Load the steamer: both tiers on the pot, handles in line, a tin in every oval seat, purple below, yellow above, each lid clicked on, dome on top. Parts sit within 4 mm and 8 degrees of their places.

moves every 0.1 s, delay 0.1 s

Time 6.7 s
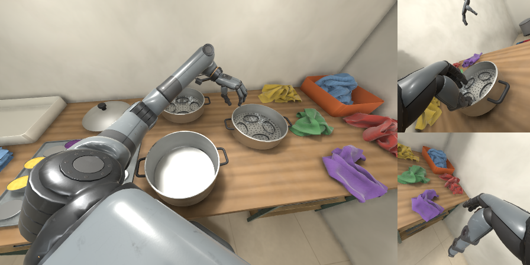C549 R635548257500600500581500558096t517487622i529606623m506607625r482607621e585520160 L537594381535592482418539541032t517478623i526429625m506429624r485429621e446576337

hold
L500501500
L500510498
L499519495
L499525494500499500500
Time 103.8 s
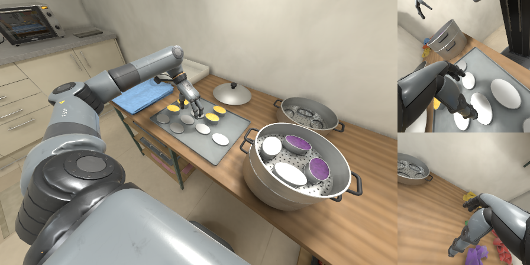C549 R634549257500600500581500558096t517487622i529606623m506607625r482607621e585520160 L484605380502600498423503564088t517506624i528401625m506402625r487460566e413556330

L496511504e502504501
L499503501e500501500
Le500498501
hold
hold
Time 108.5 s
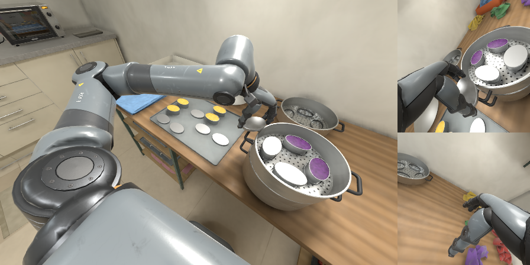C549 R635548257500600499581500558096t517487622i529606623m506607625r482607621e586520160 L546575329501600501406502467079t517501624i528405625m506405624r487458557e435546340

L538498468500482500500
L539499468500482499500
L538500468500482499500
L538499468500482500500e564488491
L538499468501483500500
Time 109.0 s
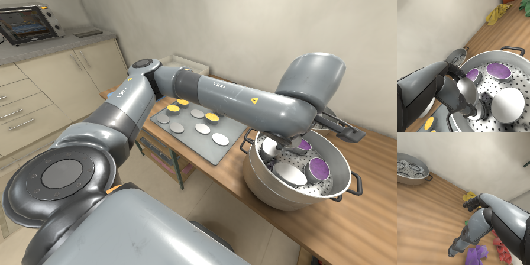C549 R634548257500600499581500558096t517487622i529606623m506607625r482607621e585520160 L567575311501600501422501437079t517501624i528405625m506405624r487458557e469544341

L537500469501483499500
L534500471500484499500
L526500478500488499500
L518500485500492499500t499492500r500499500
L509500493
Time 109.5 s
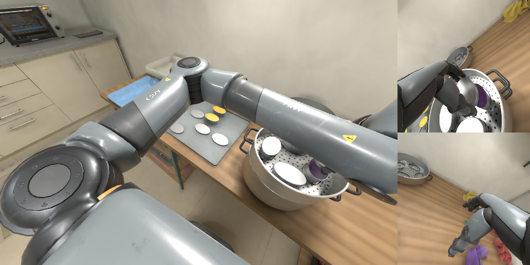C549 R634549257500600500582500558096t517487622i529606623m506607625r482607621e585520161 L582575299501600502440502420079t517501624i528405625m506405624r487458557e491541332

L502500498500499500500
L499500500
hold
L500501500t501492501
L499509500500501499500
L498518500500502499500
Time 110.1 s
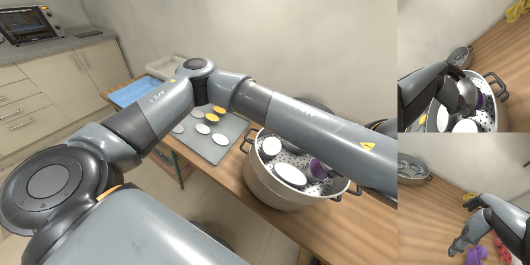C549 R635549257500600500581500558096t517487622i529606623m506607625r482607621e585520161 L584575297501600502442502419079t516501623i528406625m506405624r486457557e495540329

L498522501500502499500
L499522501500502500500e497506502
L500517500
L500511499t501494501i500504500m500503500
Lt500498500i500501500m500501500
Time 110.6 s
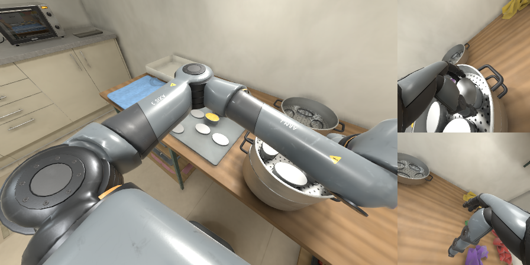C549 R635548257500600500581500558096t517487622i529606623m506607625r482607621e585520160 L583585297502600502439502421079t516501624i528406625m506405624r486457557e493544331

L499501500t500501500i500499500m500499500
Lt500501500i500498500m500498500
L500500500t500502500i500498500m500498500
Lt500502500i500498500m500497500
L500500500t500503500i500498500m500497500r500500501
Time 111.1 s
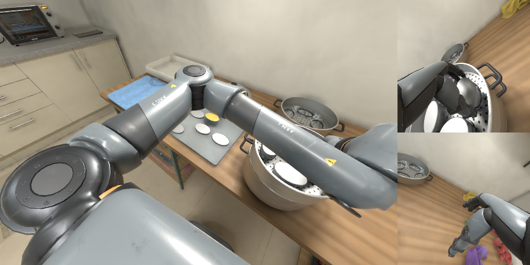C549 R635548257500600500581500558096t517487622i529606623m506607625r482607621e585520161 L583587297502600502439502421083t516503623i528404625m506403624r486457557e493545331

Lr500501505
Lr500503507
Lr500502507
Lr500501505
Lr500500503
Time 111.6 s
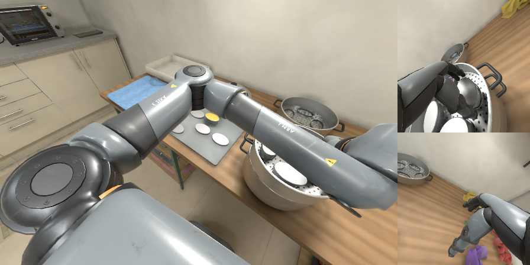C549 R635548257500600500581500558096t517487622i529606623m506607625r482607621e585520161 L583587297502600502439502421088t516506623i528401625m506401624r487459564e493545331

Lt501500500
L500499500r500500501
L500494500
L500489500t500496500i500502500m500503500
L500490501t500491500i499508500m500509500
L500494501t500487500i499511500m500512500
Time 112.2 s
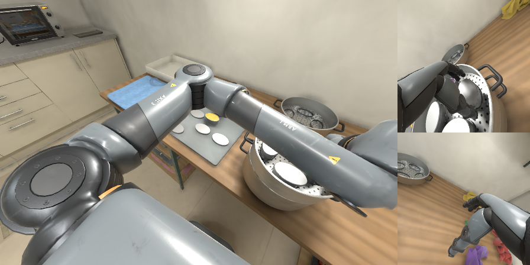C549 R635548257500600500581500558096t517487622i529606623m506607625r482607621e585520161 L583584297502600502439502421087t517505623i528402625m506401624r487459566e493544331

L501496501t500488500i499511500m500512500
L501496501t500488500i499511500m500512500
L501497501t500497500i500501500m500501500
L501499501499500501500t500493500i500502500m500503500r500500498
Lt500498500i500503500m500503500r500500501
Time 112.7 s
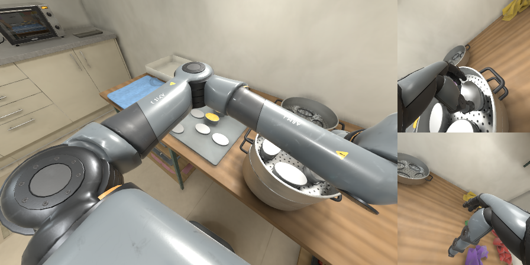C549 R635548257500600500581500558096t517487622i529606623m506607625r482607621e585520161 L584582298502600502439502420055t517489624i527417625m506417625r487459566e493543331

Li500502500m500503500r500500501
L499502500t500495500i500504500m500504500r500500499
L499503500t500501500i500500499m500501500r500501500
L500503500t500497500i500502500m500502500
L500503500t500502500m500501500r500500501
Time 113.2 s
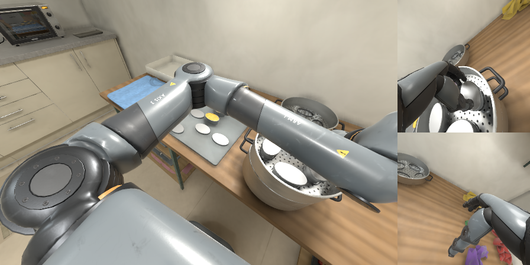C549 R635548257500600500581500558096t517487622i529606623m506607625r482607621e585520161 L584583298501600501439501420048t517485624i527419625m506420625r487460566e493543331

L500504500m500501500
L500505500m500499500
L500507500499500500500m500499500
L500508500499500501500
L500511500
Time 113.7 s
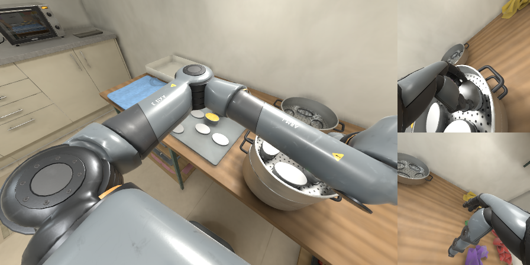C549 R635548257500600500581500558096t517487622i529606623m506607625r482607621e586520161 L584585298501600500439501420049t517486624i527420625m506421625r487460566e493544331

L500514500499500501500
L500515500
L500516500499500502500
hold
hold
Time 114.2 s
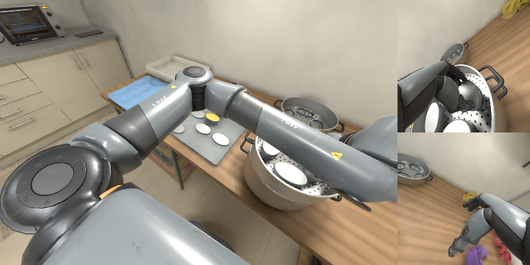C549 R635548257500600500581500558096t517487622i529606623m506607625r482607621e586520161 L585585298501600499440500420049t517486623i527420625m506420624r487460566e494545331

L500506500i500501500m500500501
L499495500
L498482501500501501500e498489501
L494471504500503500500t500503500i500497500m500497500e494485503
L486475509500507500500t500508500i501491500m500492500e482489510
L479486516500511500500t500514500i501486500m500486500
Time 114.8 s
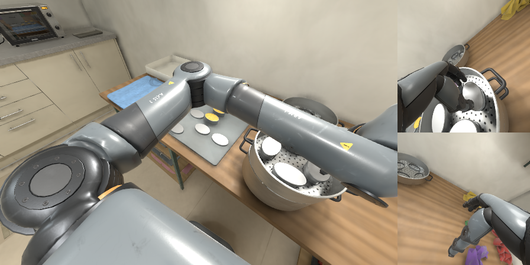C549 R634549257500600500581500558096t517487622i529606623m506607625r482607621e585520160 L583579299500600499438499422050t517487624i527421625m506420625r487460566e492542331

L474494523500514500500t500517500i502484500m500483500
L470499526500517500500t500514500i501488500m500486500
L467501526500518500500i501492500
L467500526500518500500
L468500526500518500500
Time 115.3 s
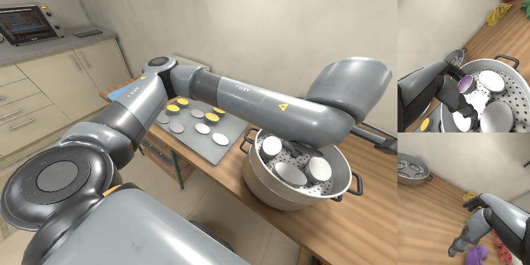C549 R635548257500600500581500558096t517487622i529606623m506607625r482607621e586520160 L567575312500600500417500445091t517507624i528400625m506399625r487460566e464545342

L468501526500518500500m500500499
L468501527500518500500e447503499
L468500527500518500500e450500495
L468500526500518501500e454499493
L468502526500517501500e459499490
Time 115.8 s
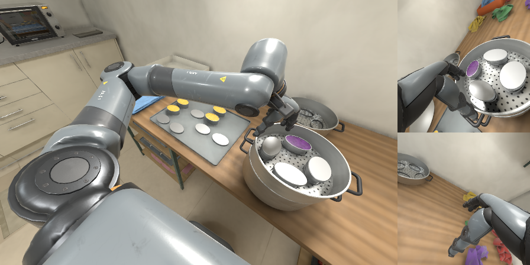C549 R635548257500600500581500558096t517487622i529606623m506607625r482607621e585520160 L549575326501600500403501476091t517507624i529399625m506399624r487460566e436547341

L469502526500517500500e462497488
L469503526500518500500
L469505526500518500500
L468509527500518500500
L468518527500518501500
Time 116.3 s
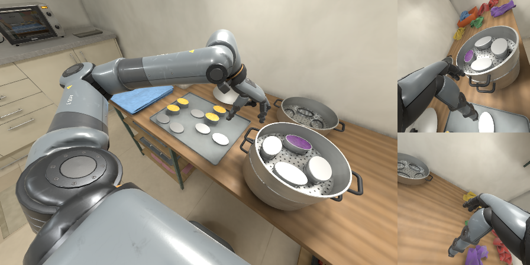C549 R635548257500600500581500558096t517487622i529606623m506607625r482607621e586520161 L534576339501600500400501506091t517507624i529399625m506399624r487460566e421546335

L469527526500518501500
L469532526500517500500
L470534526500517500500
L471535525500517501500
L472535524500517500500
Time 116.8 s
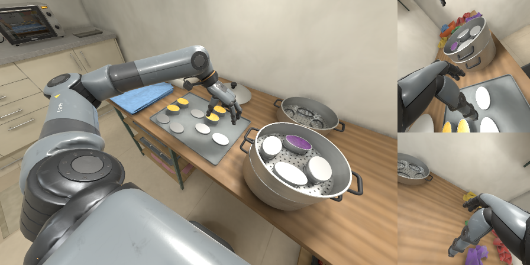C549 R635548257500600500581500558096t517487622i529606623m506607625r482607621e586520161 L516590353502600500407502538091t517507624i529399625m506399624r487460566e413551331

L473535523500516500500
L474532521500514501500e505510502
L479525517500511501500e505508502
L486516512501508500500e503505501
L493508505
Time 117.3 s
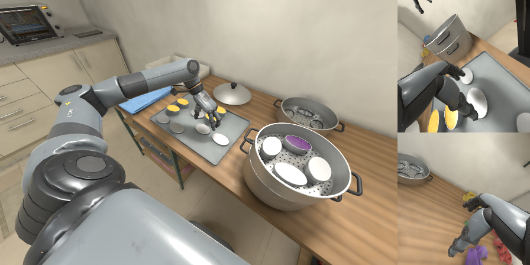C549 R635548257500600500581500558096t517487622i529606623m506607625r482607621e585520160 L502608365502600498421502562091t517507624i529399625m506399624r487460566e414558331

L498502501
hold
L501500500
L501501500
L500507500
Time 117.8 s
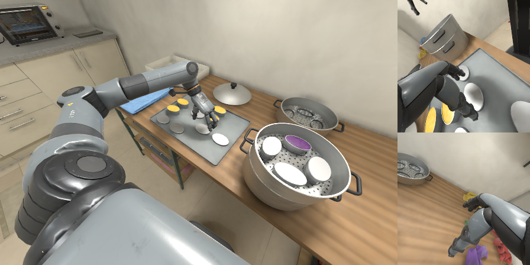C549 R635548257500600500581500558096t517487622i529606623m506607625r482607621e585520160 L500611366502600499423502564091t517507624i529399625m506399624r487460566e414559331

L500514500499500500500
L500517501
L500516501
L500515500
L500513499
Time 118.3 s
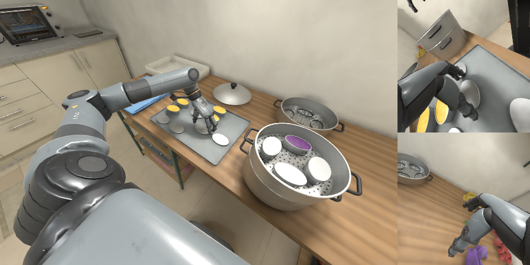C549 R635548257500600500581500558096t517487622i529606623m506607625r482607621e585520160 L501617367501600498423502564091t517507624i529399625m506399624r487460566e415562331

L500508500
hold
hold
Lt500497500i500502500m500504501
Lt500492500i499508500m500509501
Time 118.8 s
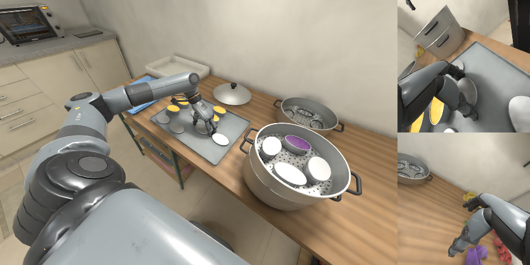C549 R635549257500600500581500558096t517487622i529606623m506607625r482607621e585520161 L501621367501600499423502564091t517507624i528400625m506399624r487460566e416563331

Lt500488500i499511500m500513501
Lt500488500i499510499m500512500
Lt500497501i500498500m500499500
L499502500t500494502i500500501m500499500r500500498
Lt500491502i500502501r500500497
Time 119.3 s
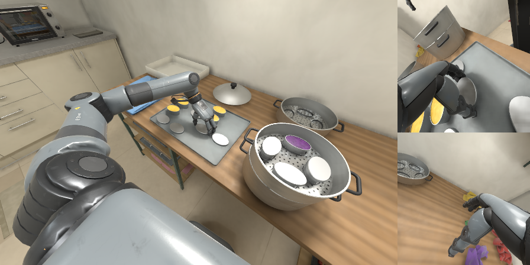C549 R635549257500600500581500558096t517487622i529606623m506607625r482607621e585520161 L501621367502600499423502564081t517502624i528404625m506404625r487460566e416563331

Lt501492501m500502500
Lt501492501i500505501m500504500r500500497
Lr500500497
hold
L500501500r500500497
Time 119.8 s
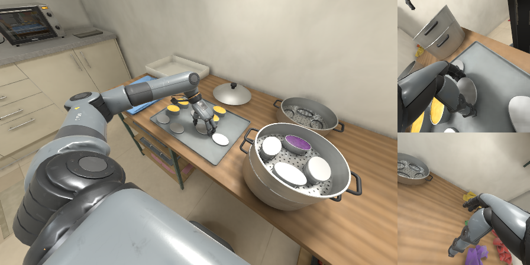C549 R635549257500600500581500558096t517487622i529606623m506607625r482607621e585520161 L501621367501600499423502564080t516501624i528405625m506405625r487460561e416563331

L500492500
L502480499
L510468494500500500500r500499498
L518462488e505487505
L526459484500499500500e509487507
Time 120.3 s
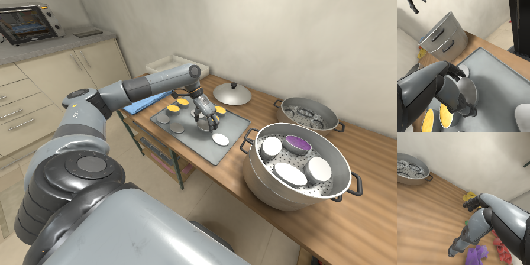C549 R635548257500600500581500558096t517487622i529606623m506607625r482607621e586520160 L504611365501600499423502564079t517501624i528405625m506405625r487459559e416561331

L531460483r500499498e514489509
L532462482
L532462481500499500500
L533462480
L534463480
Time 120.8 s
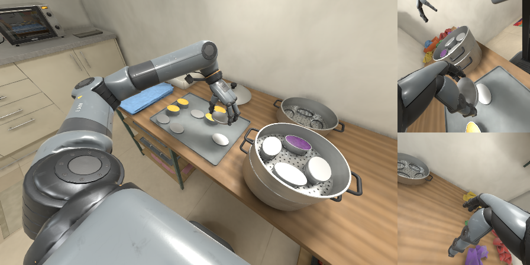C549 R635548257500600500581500558096t517487622i529606623m506607625r482607621e585520160 L520589355501600499422501563079t517501624i528405625m506405625r486458556e423555336

L535469479
L538476478500499500500
L541485476e532494508
L545492475500499499500e533494507
Re500500500 L546496474500499499500
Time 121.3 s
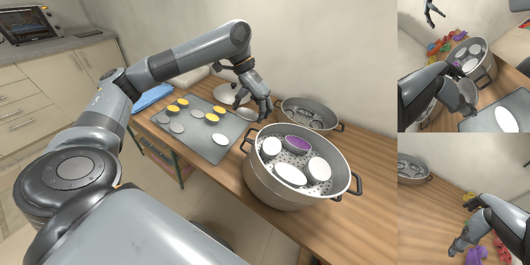C549 R635548257500600500582500558096t517487622i529606623m506607625r482607621e586520161 L544575342501600499421501562079t517501624i528405625m506405625r486458556e443550342

L546497473e538498503
Re499497499 L547498473500499499500
L546501473500498499500
L545499474
L541501476500499500500
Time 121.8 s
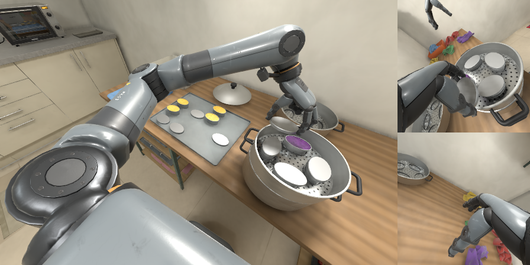C549 R634548257500600500581500558096t517487622i529606623m506607625r482607621e585520161 L569575327500600499420501560079t517501624i528405625m506405625r486458556e465548342

L533500481
L523500488
L511501495
L502500499
L499500500
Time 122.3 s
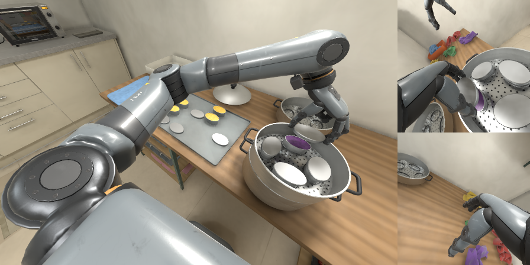C549 R634548257500600500581500558096t517487622i529606623m506607625r482607621e585520161 L580575321500600499420501560079t517501624i528405625m506405625r486458556e476547339

L499500500500499499500
hold
hold
L500507502500501500500
L499514502500502500500
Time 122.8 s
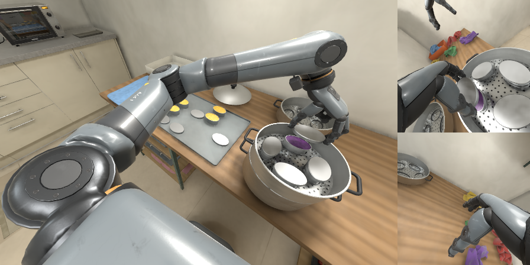C549 R635548257500600500581500558096t517487622i529606623m506607625r482607621e585520161 L580576321501600499420502560079t517501624i528405625m506405625r486458556e475548339

L499518502500502500500
L499518502501502500500
L500517502
L500515500500501499500
L500511500
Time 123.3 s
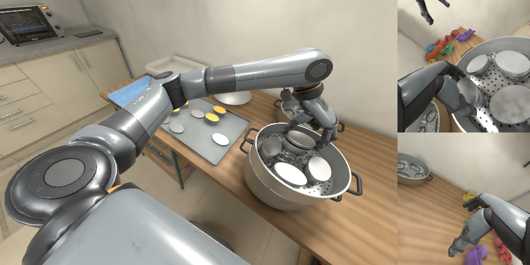C549 R635548257500600500581500558096t517487622i529606623m506607625r482607621e585520161 L580584322501600499421501562079t517501624i528405625m506405625r486458556e475552339

L500507500t501495500i500504500m500502500
L500504500t500498500i500501500m500501500
Lt500501500i500499500m500499500
Lt500501500i500498500m500498500
Lt500502500i500498500m500498500
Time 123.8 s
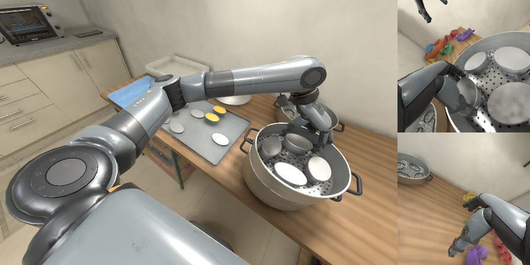C549 R635548257500600500581500558096t517487622i529606623m506607625r482607621e585520161 L580587322502600499422502562081t517502624i528404625m506404625r486458556e474554339

Lt500502500i500498500m500497500
Lt500503500i500498500m500496500r500501502
Lt500503500i500498500m500496500r500501505
Li500498500r500502506
Lt500502500r500502506
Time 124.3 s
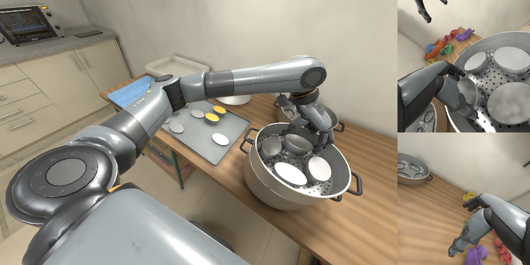C549 R635548257500600500581500558096t517487622i529606623m506607625r482607621e585520161 L580587322502600499422502562090t517506624i528401625m506400625r487459559e474554339

Lr500501505
Lr500500504
hold
hold
L499494500
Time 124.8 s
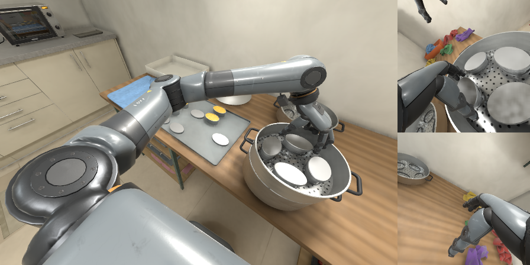C549 R635548257500600500581500558096t517487622i529606623m506607625r482607621e585520161 L580587322502600499422502562092t517507624i528400625m506399625r487460566e474554339

L499489500t500497500i500502500m500502500
L500489499t500491500i499507500m500508500
L501493498t500488500i499510500m500512500
L501495498500500501500t500489500i499510500m500512500
L501496499t500489500i499509500m500512500
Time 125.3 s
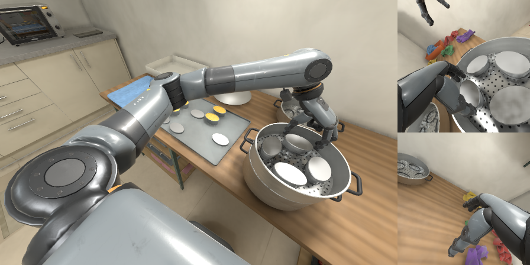C549 R635548257500600500581500558096t517487622i529606623m506607625r482607621e585520161 L580583322501600499422501562070t517496624i528410625m506410625r487460566e475552339

L501497499t500490500i499509500m500510500
L501499499t500496500i499508500m500505500
L500500499501500500500t500497500i500502500m500504500
L500501500t500502500m500501500
L500502500t500497499i500500499m500503499
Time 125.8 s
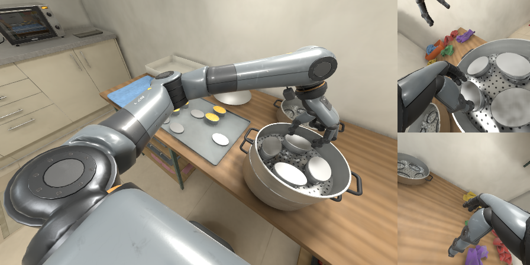C549 R635548257500600500581500558096t517487622i529606623m506607625r482607621e585520161 L580582321501600500422501562053t517488624i527418625m506420625r487460566e476552339

L500502500t500499500i500502500m500501500
L500503500t500498500i500500499m500502500
L500504500t500494500i500503500m500503500r500500499
L499504500500500501500t500499500i500501500m500501500r500500501
L499505500i500502500m500499500
